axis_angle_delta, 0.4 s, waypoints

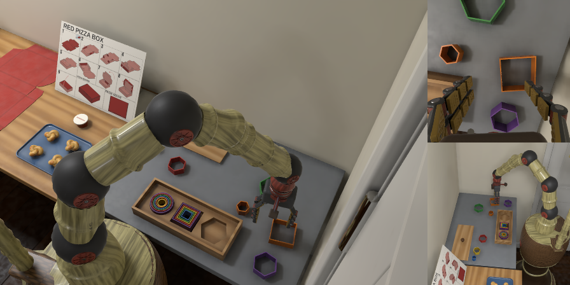R 380 -418 93, -1 1 -100, 6 -100 -2, 92. Base. Camera -272 -452 1253, 59 21 -78, 34 -94 0

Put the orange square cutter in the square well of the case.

position: 0.8 -4.6 -2.4; rotation: -0.27 -0.19 0.95 1.6
base: 0.0 0.0 0.0
